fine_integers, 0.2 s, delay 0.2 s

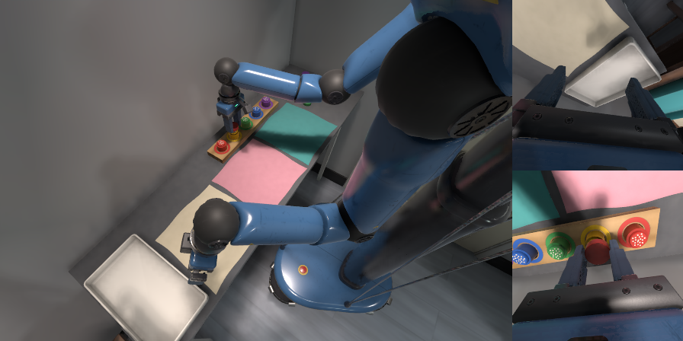R 554 11 92, 0 0 -100, 0 100 0, 37. L 311 444 158, 27 19 -95, -56 83 0, 94. Base. Camera 107 490 748, 33 -46 -83, -82 -58 -1
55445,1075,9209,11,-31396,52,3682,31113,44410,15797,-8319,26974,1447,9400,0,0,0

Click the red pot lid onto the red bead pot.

56071,7326,8582,25,-31432,-11,2708,31114,44408,15797,-8317,26974,1440,9400,0,7,2
